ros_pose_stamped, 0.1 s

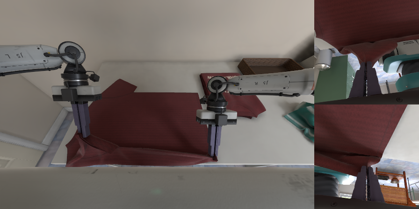R 226 -219 870, -74 0 -67, 0 -100 0, 4. L 273 259 951, -68 0 -73, -1 -100 0, 3. Base. Head 0 55. Camera 142 0 1313, 57 0 -82, 0 -100 0
right_pose: {position: {x: 0.2264, y: -0.2188, z: 0.8696}, orientation: {x: -0.914, y: 0.000, z: 0.405, w: 0.002}}
right_gripper: {position: 0.0039}
left_pose: {position: {x: 0.2731, y: 0.2586, z: 0.9510}, orientation: {x: -0.930, y: 0.003, z: 0.368, w: 0.000}}
left_gripper: {position: 0.0035}
base: {forward: 0.0000, left: 0.0000, turn_left: 0.000}
head: {pan: 0.001, tilt: 0.959}

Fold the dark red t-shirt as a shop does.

right_pose: {position: {x: 0.2358, y: -0.2189, z: 0.8657}, orientation: {x: -0.903, y: 0.001, z: 0.430, w: 0.002}}
right_gripper: {position: 0.0020}
left_pose: {position: {x: 0.2949, y: 0.2586, z: 0.9368}, orientation: {x: -0.925, y: 0.002, z: 0.380, w: 0.002}}
left_gripper: {position: 0.0024}
